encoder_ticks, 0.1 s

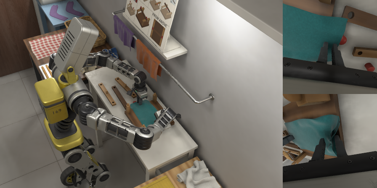R joints 88 61 -108 94 -64 57 22, 449 -238 46, 1 48 -88, -1 -88 -48, 26. L joints 71 7 -82 79 70 -92 69, 449 -23 37, 0 0 -100, 1 100 0, 12. Torso joints 435. Base. Camera -246 -1232 1485, 36 61 -70, 87 -49 1
3046,2737,822,3115,1316,2692,2293,26,2853,2132,1121,2945,2848,1002,2835,12,435,0,0,2048

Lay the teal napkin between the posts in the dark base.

3079,2710,796,3136,1241,2709,2381,26,2852,2132,1120,2944,2847,1003,2834,12,435,0,0,2048
